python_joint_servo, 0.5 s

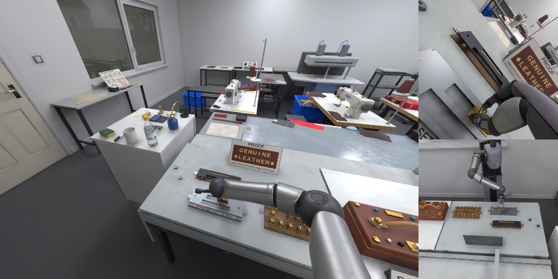R joints 88 27 68 88 -128 -67 95, 570 -54 42, -5 0 -100, 95 -31 -5, 6, tips 13 24 105, 14 48 105, 5 38 53, -9 36 47. Torso joints 811. Base. Camera 140 -1 672, 82 0 -57, 0 -100 0
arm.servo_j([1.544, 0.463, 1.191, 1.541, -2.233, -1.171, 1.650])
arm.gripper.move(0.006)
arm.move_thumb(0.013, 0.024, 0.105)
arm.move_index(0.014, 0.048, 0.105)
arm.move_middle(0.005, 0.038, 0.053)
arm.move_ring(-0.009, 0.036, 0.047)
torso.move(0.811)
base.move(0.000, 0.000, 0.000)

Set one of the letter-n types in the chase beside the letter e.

arm.servo_j([1.538, 0.472, 1.183, 1.543, -2.235, -1.162, 1.651])
arm.gripper.move(0.000)
arm.move_thumb(0.015, 0.030, 0.104)
arm.move_index(0.014, 0.043, 0.105)
